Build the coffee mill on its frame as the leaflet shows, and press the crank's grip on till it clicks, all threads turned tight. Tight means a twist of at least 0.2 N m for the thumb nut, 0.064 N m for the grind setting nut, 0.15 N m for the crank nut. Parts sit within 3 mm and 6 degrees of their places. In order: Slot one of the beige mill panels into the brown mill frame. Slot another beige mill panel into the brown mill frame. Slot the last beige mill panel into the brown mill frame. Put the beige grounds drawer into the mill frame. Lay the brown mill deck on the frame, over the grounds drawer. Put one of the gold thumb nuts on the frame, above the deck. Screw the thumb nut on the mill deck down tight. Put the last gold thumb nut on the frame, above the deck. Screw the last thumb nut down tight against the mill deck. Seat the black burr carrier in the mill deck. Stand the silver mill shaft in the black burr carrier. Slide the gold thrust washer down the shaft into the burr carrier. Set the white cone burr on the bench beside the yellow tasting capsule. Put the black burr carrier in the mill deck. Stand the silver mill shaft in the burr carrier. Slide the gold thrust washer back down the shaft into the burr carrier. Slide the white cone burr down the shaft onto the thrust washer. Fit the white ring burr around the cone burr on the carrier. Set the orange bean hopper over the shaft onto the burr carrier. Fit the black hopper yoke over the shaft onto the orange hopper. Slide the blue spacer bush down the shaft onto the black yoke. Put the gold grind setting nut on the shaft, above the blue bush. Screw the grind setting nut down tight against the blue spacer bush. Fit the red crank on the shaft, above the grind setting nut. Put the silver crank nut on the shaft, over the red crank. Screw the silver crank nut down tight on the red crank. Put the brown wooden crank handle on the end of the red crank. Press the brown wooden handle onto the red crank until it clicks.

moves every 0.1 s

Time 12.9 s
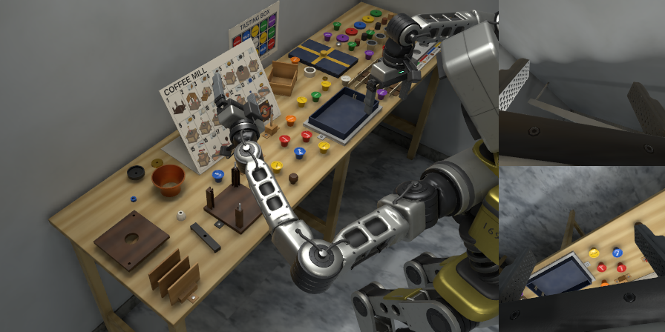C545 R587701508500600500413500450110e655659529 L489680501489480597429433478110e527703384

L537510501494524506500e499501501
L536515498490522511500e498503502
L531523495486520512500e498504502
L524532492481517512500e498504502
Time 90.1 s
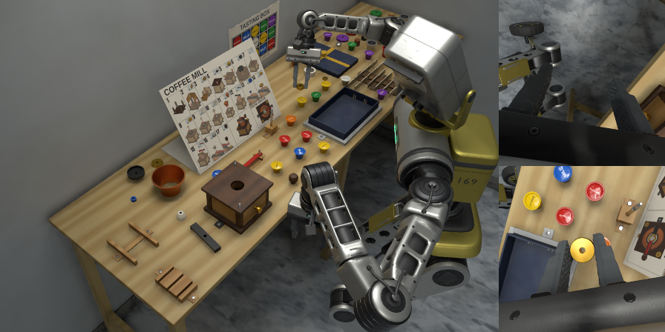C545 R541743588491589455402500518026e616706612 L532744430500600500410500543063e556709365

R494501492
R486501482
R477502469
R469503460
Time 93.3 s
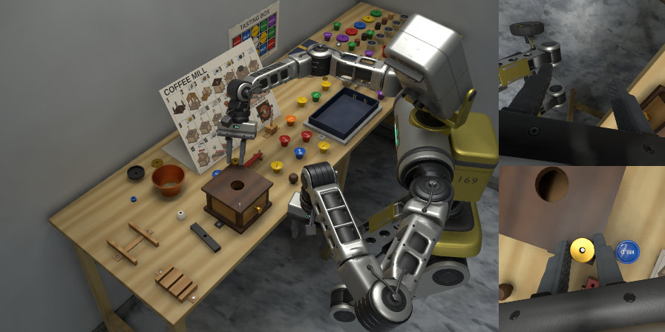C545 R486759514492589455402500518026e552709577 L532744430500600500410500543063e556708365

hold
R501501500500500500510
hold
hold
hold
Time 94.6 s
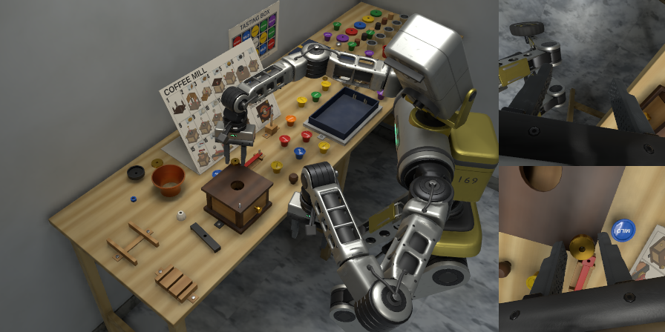C545 R486760515499600492402500518036e545701562 L532744430500600500410500543063e556708365

R500500501508500499500
R500500501503500499500
R500500500501500500464
hold
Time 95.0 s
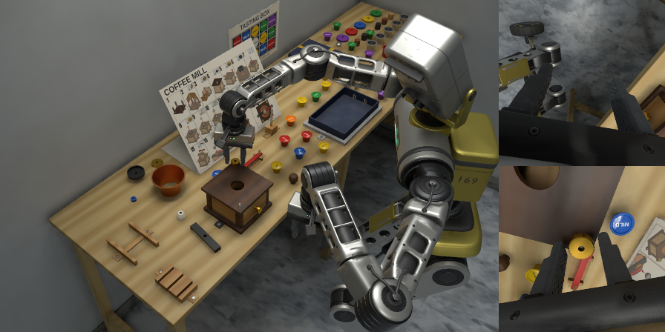C545 R486760515500600500402500518031e544700558 L532744430500600500410500543063e556708365

hold
hold
R500500500500513500500
R500500500500536500500
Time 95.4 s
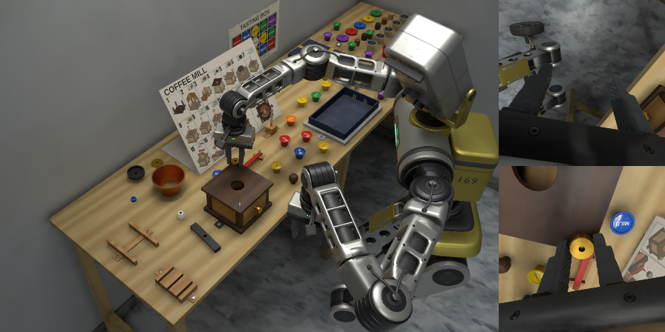C545 R486760515500600500403500526026e544700558 L532744430500600500410500543063e556708365

R500500500500553500500
R500500500499558500500
R500500500500558500500e501495499
R500500500500558500500
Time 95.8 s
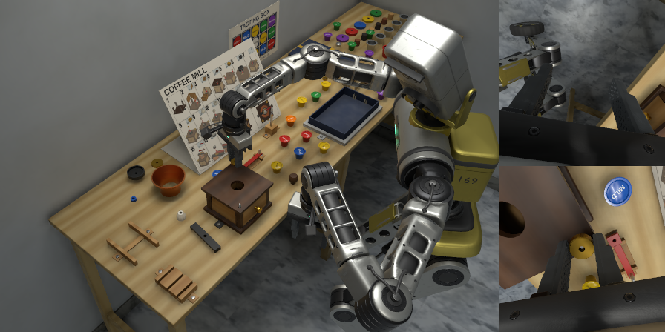C545 R486760515500600500453500589026e544699558 L532744430500600500410500543063e556708365

R500500500500559500500
R500500500500559500500
R500500500500559500500
R500500500500558500500
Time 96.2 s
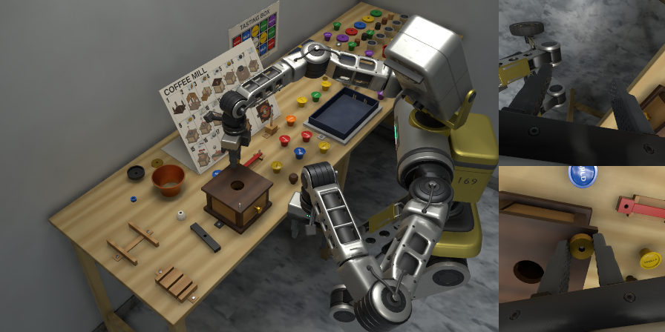C545 R486760515500600500539500592026e544697557 L532744430500600500410500543063e556709365

R500500500500558500500
R500500500500559500500e501493498
R500500500500559500500
R500500500500559500500
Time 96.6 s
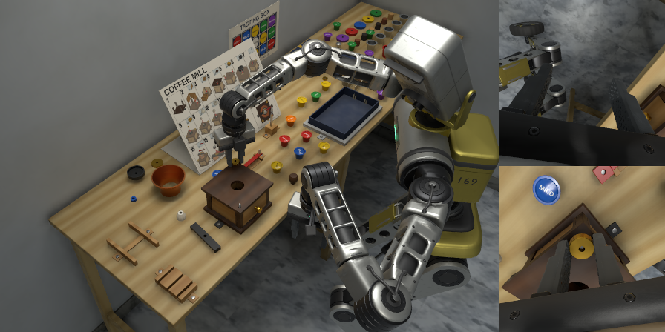C545 R486760515500600500596500528026e544695556 L532744430500600500410500543063e556709365

R500500500500558500500
R500500500500558500500
R500500500500546500500
R500500500500522500500
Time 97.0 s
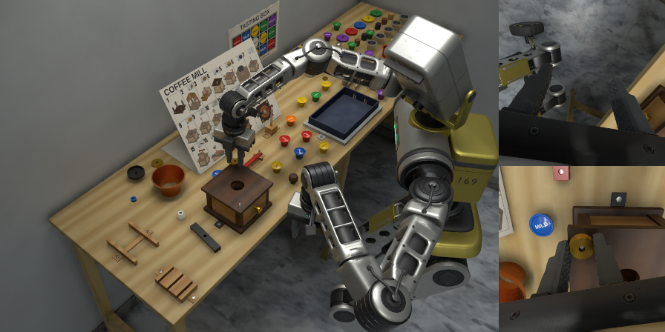C545 R486760515500600500587500450026e545693556 L532744430500600500410500543063e556709365

hold
hold
R500500500500500500510
R500500500500500500508
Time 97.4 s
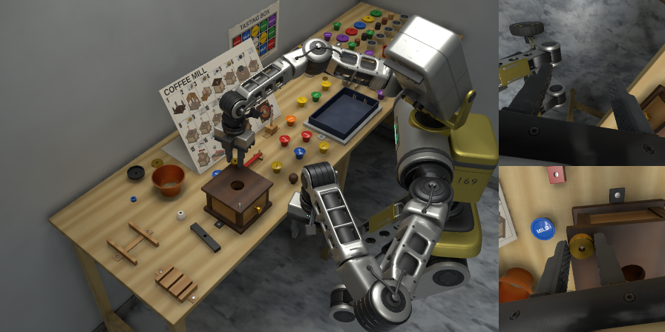C545 R486760515500600500584500446036e545693556 L532744430500600500410500543063e556709365

hold
hold
R500500500500496500500
R500500500500476500500
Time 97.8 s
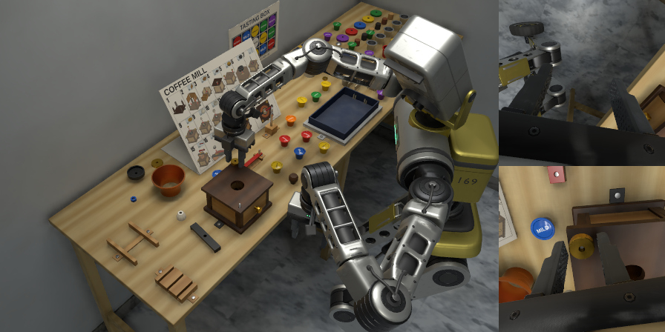C545 R486760515500600500586500448034e544693556 L532744430500600500410500543063e556709365

R500500500500454500500
R500500500500444500500
R500500501500442500500
R501500500500441500500
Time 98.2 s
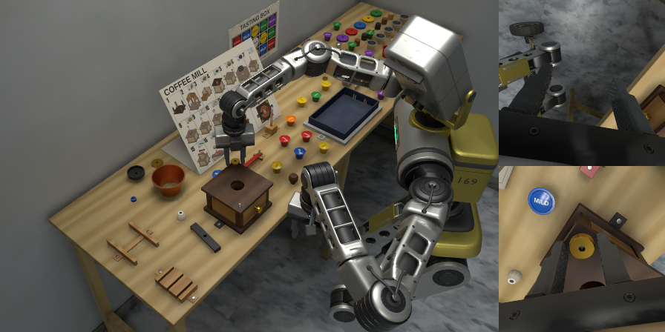C545 R486760515500600500597500522034e544695557 L532744430500600500410500543063e556709365

R500500500500441500500
R500500500500441500500
R500500500500441500500
R500500500500441500500
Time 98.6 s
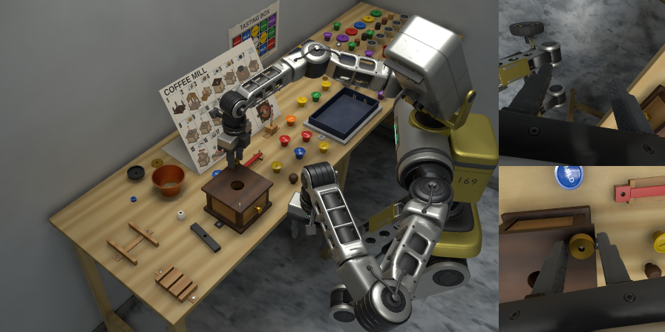C545 R486760515500600500544500590034e544697557 L532744430500600500410500543063e556709365

R500500500500442500500
R500500500500442500500
R500500500500441500500
R500500500500441500500e500500500
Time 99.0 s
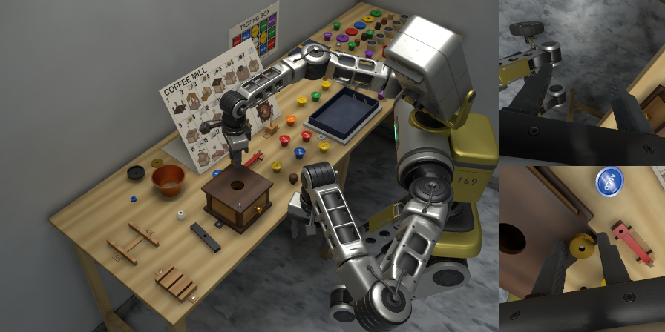C545 R486760515500600500458500591034e544699558 L532744430500600500410500543063e556709365

R500501500500442500500
R500500499500442500500
R500500500500441500500
R500500500500441500500
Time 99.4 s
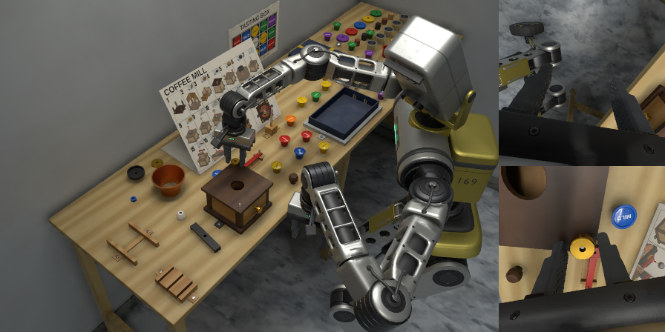C545 R486760515500600500403500526034e544700558 L532744430500600500410500543063e556709365

R500500500500441500500
R500500500500441500500
R500500500500442500500
R500500500500442500500
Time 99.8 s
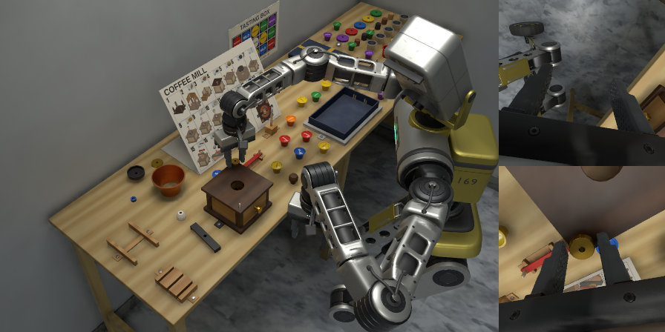C545 R486760515500600500419500442034e544701558 L532744430500600500410500543063e556709365

R500500500500441500500
R500500500500441500500
R500500500500442500500
R500500501500442500500
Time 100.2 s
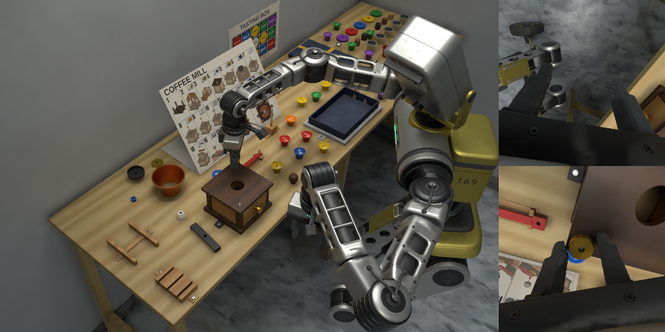C545 R486760515500600500494500400034e544702559 L532744430500600500410500543063e556709365

R500500501501445500466
R500500500501466500500
R500500499500488500500
hold
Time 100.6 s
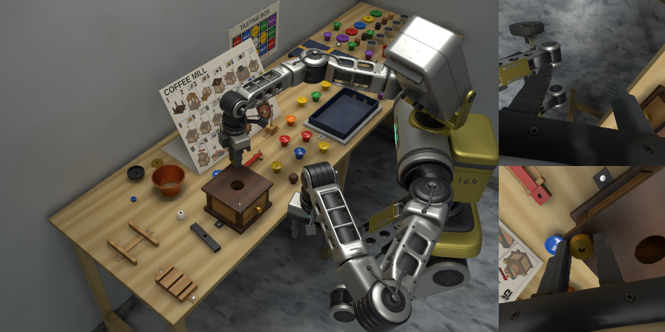C545 R486760515500600500545500410026e544703559 L532744430500600500410500543063e556709365

R500500500500504500500
R500500500500525500500
R500500500500547500500e500494499
R500500500500557500500
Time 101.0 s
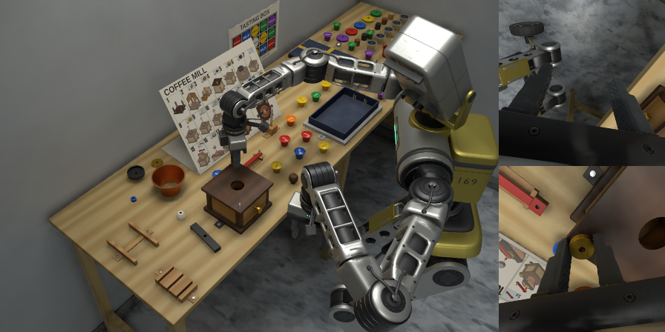C545 R486760515500600500510500400026e544702558 L532744430500600500410500543063e556709365

R500500500500559500500
R500500500500560500500
R500500500500560500500
R500500500500559500500
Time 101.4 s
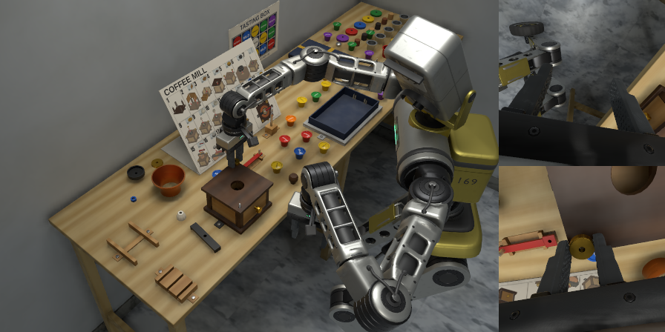C545 R486760515500600500429500430026e544701558 L532744430500600500410500543063e556709365

R500500500500559500500
R500500500500560500500
R500500500500560500500
R500500500500559500500
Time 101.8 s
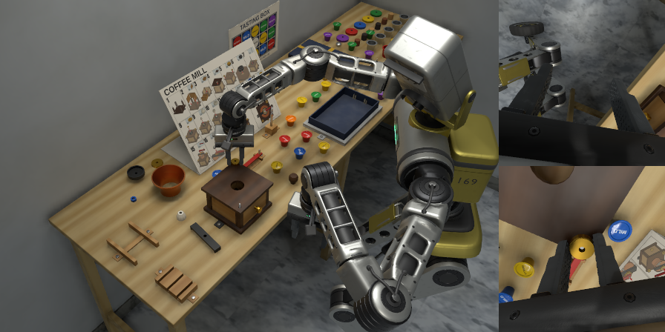C545 R486760515500600500401500512026e544700558 L532744430500600500410500543063e556709365

R500500500500559500500
R501500500500560500500
R501500500500560500500
R501500500500559500500e501494500
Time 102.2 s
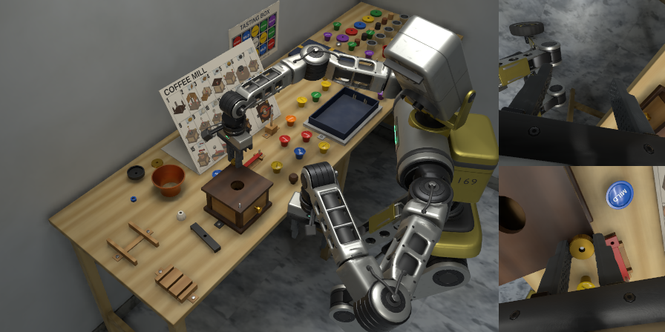C545 R486760515500600500447500585026e544699558 L532744430500600500410500543063e556709365

R501500500500559500500
R501500500500559500500
R501500500500559500500
R501500500500560500500
